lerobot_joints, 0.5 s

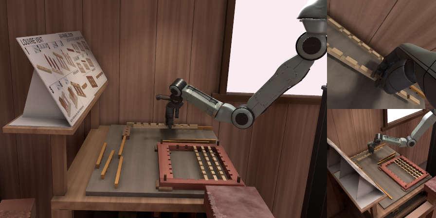R joints 29 29 83 -32 -92 55, 593 -393 67, 0 0 -100, -1 -100 0, 6, tips 19 43 149, 31 68 151, 8 69 150, -13 49 73. Torso joints 602. Base. Camera 764 1267 592, -8 -96 -26, -100 7 5
{"j1.pos": 28.6, "j2.pos": 29.4, "j3.pos": 83.1, "j4.pos": -32.1, "j5.pos": -92.4, "j6.pos": 54.9, "grip.pos": 6, "thumb_x.pos": 19.5, "thumb_y.pos": 43.1, "thumb_z.pos": 148.8, "index_x.pos": 30.8, "index_y.pos": 68.3, "index_z.pos": 150.5, "middle_x.pos": 7.9, "middle_y.pos": 69.0, "middle_z.pos": 149.6, "ring_x.pos": -13.3, "ring_y.pos": 48.8, "ring_z.pos": 73.4, "t1.pos": 602.3, "forward.pos": 0.0, "left.pos": 0.0, "turn_left.pos": 0.0}

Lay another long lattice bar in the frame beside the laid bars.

{"j1.pos": 23.9, "j2.pos": 22.0, "j3.pos": 103.0, "j4.pos": -27.1, "j5.pos": -97.6, "j6.pos": 38.4, "grip.pos": 0, "thumb_x.pos": 20.7, "thumb_y.pos": 54.0, "thumb_z.pos": 145.8, "index_x.pos": 29.6, "index_y.pos": 61.7, "index_z.pos": 148.5, "middle_x.pos": 7.5, "middle_y.pos": 64.1, "middle_z.pos": 147.6, "ring_x.pos": -13.4, "ring_y.pos": 50.9, "ring_z.pos": 68.0, "t1.pos": 602.2, "forward.pos": 0.1, "left.pos": 0.0, "turn_left.pos": 0.0}
